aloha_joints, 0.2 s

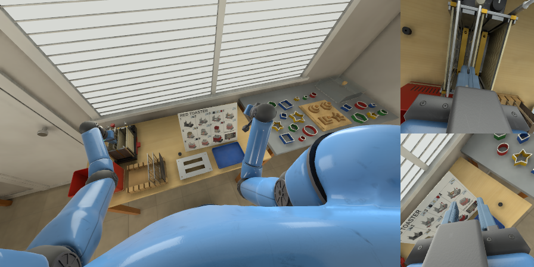R joints 26 9 132 0 -97 16, 510 -422 371, 62 -29 -73, -59 -78 -19, 40. L joints 19 38 56 5 -80 -20, 679 396 170, 26 0 -97, -1 -100 0, 3. Torso joints 800. Base. Camera 99 -20 914, 54 -15 -83, -27 -96 0
[0.323, 0.660, 0.982, 0.085, -1.397, -0.342, 0.04, 0.447, 0.157, 2.295, 0.002, -1.698, 0.273, 0.43, 0.800, 0.000, 0.000, 0.000]

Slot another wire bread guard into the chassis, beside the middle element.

[0.323, 0.662, 0.972, 0.085, -1.388, -0.343, 0.14, 0.445, 0.159, 2.295, 0.001, -1.699, 0.274, 0.43, 0.800, 0.000, 0.000, 0.000]
